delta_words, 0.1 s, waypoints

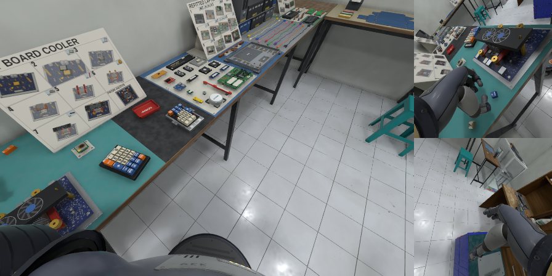R 701 330 -127, 0 100 0, 92 0 39, 96, tips 15 -12 123, 21 106 124, 4 106 125, -13 107 122, -28 104 102. L -620 443 117, 0 100 0, -86 0 -50, 12, tips 18 -28 106, 18 -66 108, 6 -43 74, -10 -40 66, -22 -39 60. Base. Camera 1337, 0 78 62, 100 0 0

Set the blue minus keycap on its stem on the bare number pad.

R right 0 tipaway 0 L left 3 down 2 near 2 tipaway 0 open 1t500501500i500500500m500500500r500501499l500500499 B500500500
